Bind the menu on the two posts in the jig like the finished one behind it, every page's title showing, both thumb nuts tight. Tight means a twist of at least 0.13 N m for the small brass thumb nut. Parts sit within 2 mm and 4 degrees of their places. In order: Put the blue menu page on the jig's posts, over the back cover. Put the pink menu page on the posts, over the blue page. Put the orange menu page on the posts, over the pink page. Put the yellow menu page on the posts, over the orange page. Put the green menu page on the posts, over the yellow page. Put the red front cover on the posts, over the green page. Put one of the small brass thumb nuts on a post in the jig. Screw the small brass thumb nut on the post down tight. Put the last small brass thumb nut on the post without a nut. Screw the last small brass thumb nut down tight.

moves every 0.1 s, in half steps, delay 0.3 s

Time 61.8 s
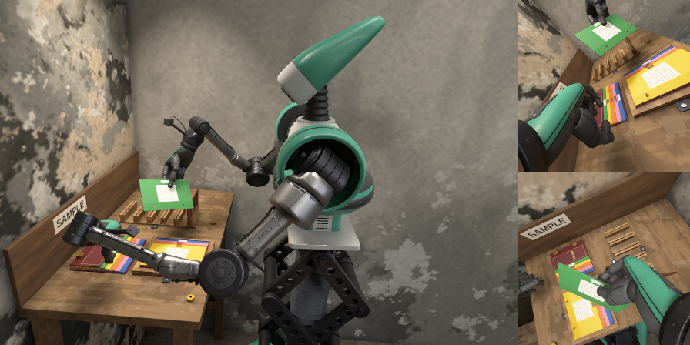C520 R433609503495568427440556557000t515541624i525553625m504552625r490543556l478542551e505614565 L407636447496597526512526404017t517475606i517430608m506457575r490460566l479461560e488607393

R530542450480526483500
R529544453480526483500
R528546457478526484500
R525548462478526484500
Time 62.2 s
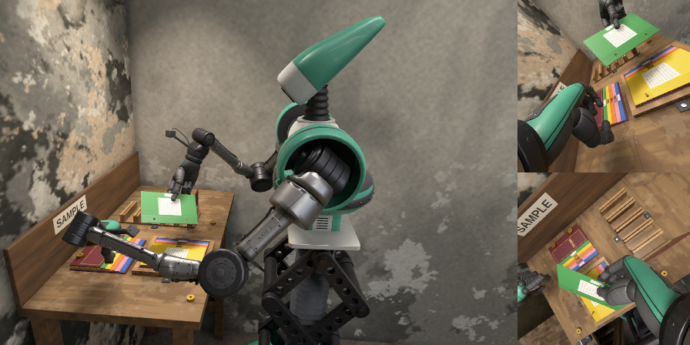C520 R439617491487558419460571557000t515540624i526551624m504552625r490543556l478542551e511621558 L407636447497597526512526404017t517475606i517430608m506457575r490460566l479461560e488607393

R523550467480526483500
R521550474482526483500
R517548480482524485500
R510538486485520488500e546516472
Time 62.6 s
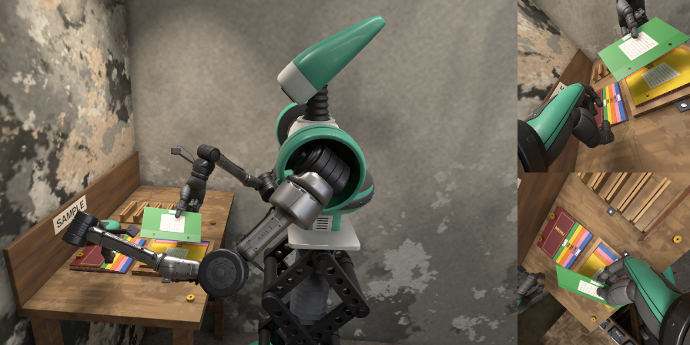C520 R444627482477546414480584550000t515540624i526551624m504552625r490543556l478542551e522628551 L407636447497597526512526404017t517475606i517430608m506457575r490460566l479461560e488607393

R506526492489514491500
R503514497494508494500
Ri494486493
R500500500500500500500
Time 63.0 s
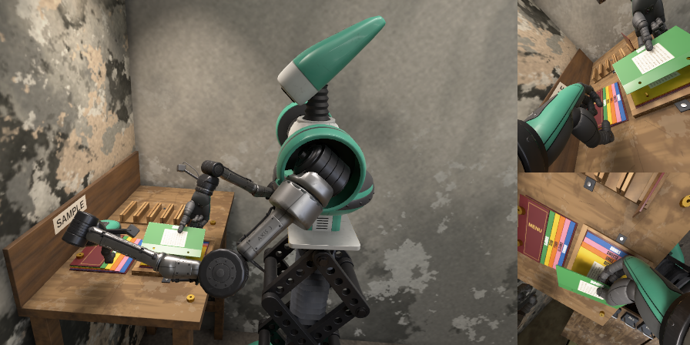C520 R447636478467538414497591542000t515540624i526551624m504552625r490543556l478542551e531631545 L407636447496597526512526404017t517475606i517430608m506457575r490460566l479461560e488607393

hold
hold
hold
hold
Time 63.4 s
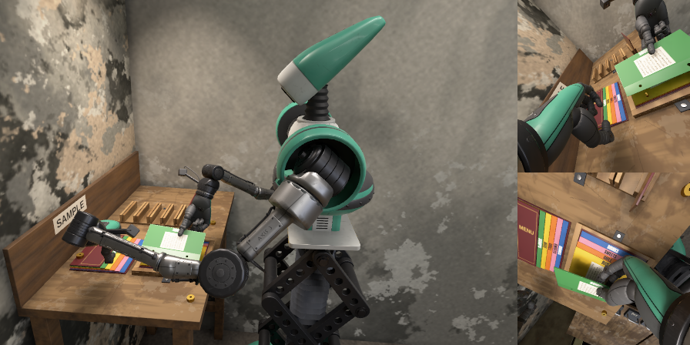C520 R447637478466537414499592540000t515539624i527549623m505552625r490543556l478542551e531631545 L407636447496597526512526404017t517475606i517430608m506457575r490460566l479461560e488607393

R500500500497500497500t504529486i493487493m500485491
R500500500494502494500
R499502498492502488500i496487493m500486492
R499504498491502486500i501491496m499490495e487498504
R499502498492502488500i499488495m499489494e484494516
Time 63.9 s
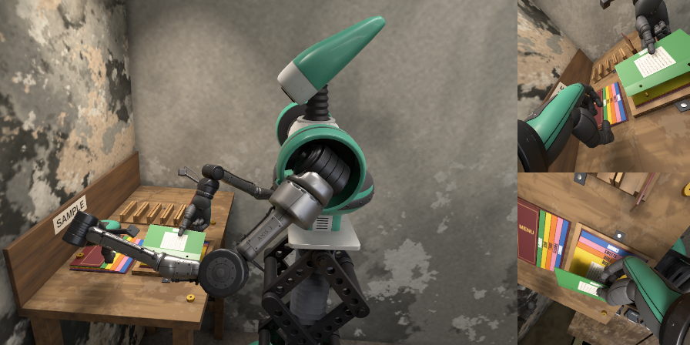C520 R447637478466537413501592539000t515540624i521551624m506551625r490543556l478542551e531631544 L407636447496597526512526404017t517475606i517430608m506457575r490460566l479461560e488607393

R500502500495500491500t503530485i495486493
R500500500496500495500t503529486i497486494m500488493e494496506
R500500500i495486493m502484490
Ri493485492m503484489
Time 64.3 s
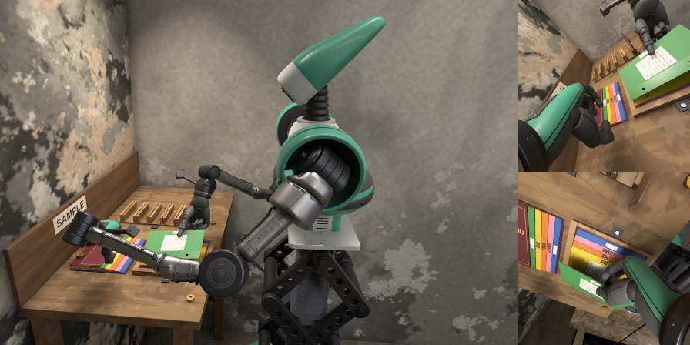C520 R447638477468534412510594533000t516540624i524552624m503551625r490543556l478542551e529631546 L407636447496597526512526404017t517475606i517430608m506457575r490460566l479461560e488607393

Rt502529486i495486493m502486491
Rt501529486m500491495
Rt501529485i498487494
Rt500528486i502489496m499493496
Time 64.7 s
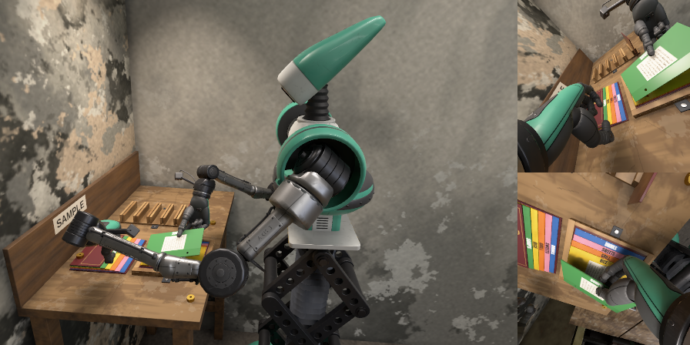C520 R447638477469534411511594532000t517539624i524552624m506549624r490543556l478542551e529630546 L407636447496597526512526404017t517475606i517430608m506457575r490460566l479461560e488607393

hold
Rt498527486i498485493
Rm500489494
Rt498525487i499485493m500489493
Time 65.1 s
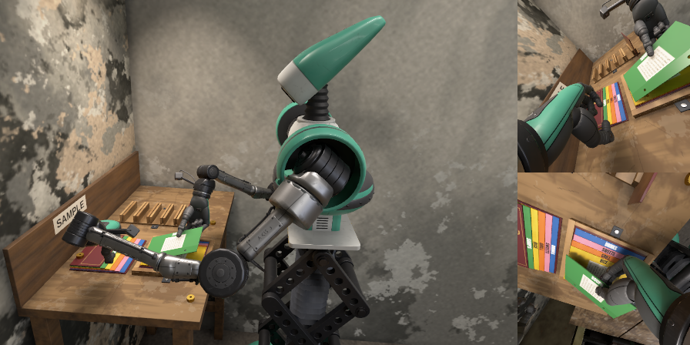C520 R447638477469534411511594532000t518541624i522554625m506550625r490543556l478542551e529630546 L407636447496597526512526404017t517475606i517430608m506457575r490460566l479461560e488607393

R500498500501500504500t497523489i500487494m500490494
R502496499504498507500t497522490i500488495m501491495
R502496499506496511500t497521490m502490494
R502494499507496515500t496520491i499489495m501492496
